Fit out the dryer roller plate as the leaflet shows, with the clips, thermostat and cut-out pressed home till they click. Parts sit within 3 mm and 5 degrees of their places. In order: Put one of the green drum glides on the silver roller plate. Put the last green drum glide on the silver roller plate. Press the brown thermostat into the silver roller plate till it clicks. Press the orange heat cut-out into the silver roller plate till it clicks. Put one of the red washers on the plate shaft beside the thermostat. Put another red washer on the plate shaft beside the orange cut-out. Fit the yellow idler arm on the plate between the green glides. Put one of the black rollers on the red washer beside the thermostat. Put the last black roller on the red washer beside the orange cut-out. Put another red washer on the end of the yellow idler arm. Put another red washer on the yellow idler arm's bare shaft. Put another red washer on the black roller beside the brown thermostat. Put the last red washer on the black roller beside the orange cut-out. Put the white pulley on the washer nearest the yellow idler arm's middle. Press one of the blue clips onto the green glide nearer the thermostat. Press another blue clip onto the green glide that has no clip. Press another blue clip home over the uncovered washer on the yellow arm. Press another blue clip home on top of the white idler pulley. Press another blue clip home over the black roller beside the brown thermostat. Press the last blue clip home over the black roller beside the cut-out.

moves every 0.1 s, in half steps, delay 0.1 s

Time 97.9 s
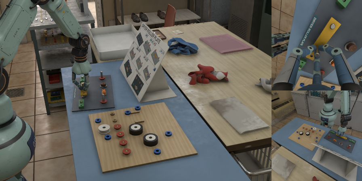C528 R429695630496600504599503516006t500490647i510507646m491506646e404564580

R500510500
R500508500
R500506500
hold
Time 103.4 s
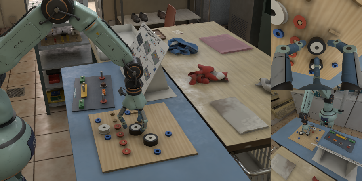C528 R495695543500600500599500517068t500458647i537521646m464521647e436568535

R500508500
R500510500
R500510500
R500510500
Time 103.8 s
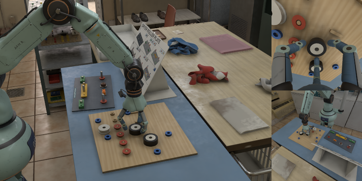C528 R495697543500600500599500517068t500458647i537521646m464521647e437570535

R500508500
hold
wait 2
Rt500505500i496498500m505497500
hold
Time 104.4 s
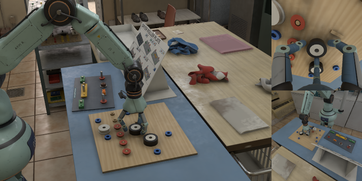C528 R495699543500600500599500517066t500459647i536521647m465520647e437570535

Rt500505500i496498500m505497500
Rt500506500i496497500m505497500
Rt500505500i496497500m505497500
Rt500501500i496497500m502499500
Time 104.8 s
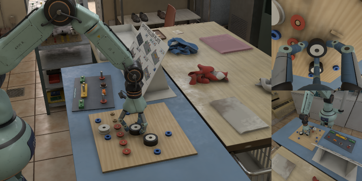C528 R495699543500600500599500517055t500465647i532518647m470517647e437570535

Rt500504499i495497499m506497498
Rt500512496i487493495m514492494
Rt500519494i479488492m522487491
Rt500519493i478487491m522487490
R499490502
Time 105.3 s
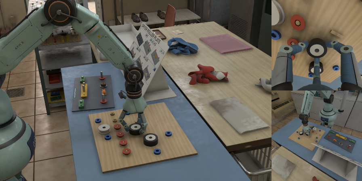C528 R495699543500600500599500517052t500466647i530517646m471517646e437570535

R497472505
R493456521m521486491
R482444547i478487491
R470448573
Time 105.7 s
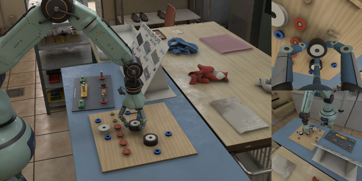C528 R495693545500600500598500517051t500467646i530518646m472517646e434567536

R466460589
R463474597
R463484601500502500500
R461492600
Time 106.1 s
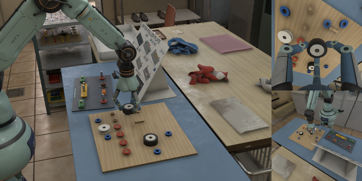C528 R488684563500600499599500517051t500467646i530518646m472517646e427561544

R461496600
R461498600502500501500
R461498600
R463498601502502501500
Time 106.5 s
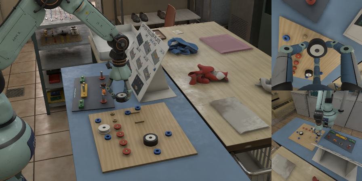C528 R479683586500600499599500516051t500467646i530518646m472517646e422561555

R463500601
R461500602
R461500602
R461500600
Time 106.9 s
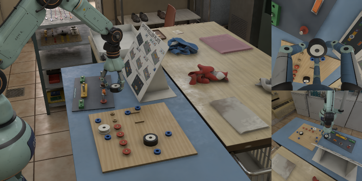C528 R471683608500600499599500515051t500467646i530518646m472517646e419564566

R463500601
R463500601
R461500600502502501500
R461500602
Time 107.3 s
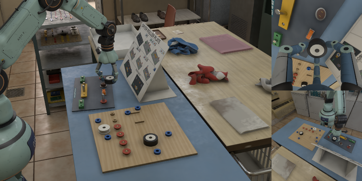C528 R462683631500600499599500515051t500467646i530518646m472517646e415569577

R462500603
R464500599
R463502597
R468502585
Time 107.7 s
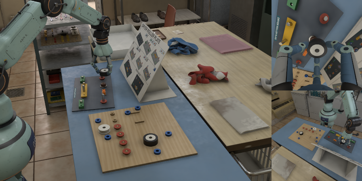C528 R454683653500600499599500514051t500467646i530518646m472517646e411579589

R473502568
R481504545
R491508525
R498508512
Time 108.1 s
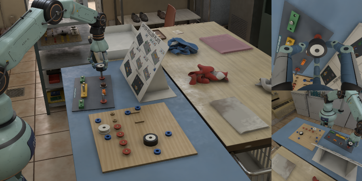C528 R448684669500600500599500514051t500467646i530518646m472517646e408590598

R500506504
R500504500
hold
hold
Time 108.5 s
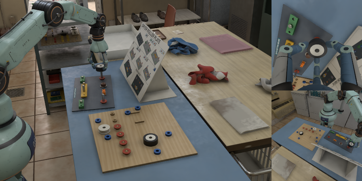C528 R447685670500600500599500514051t500467646i530518646m472517646e408591598

hold
R500500500
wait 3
R500502500
R501506498
R501508498
R499510497
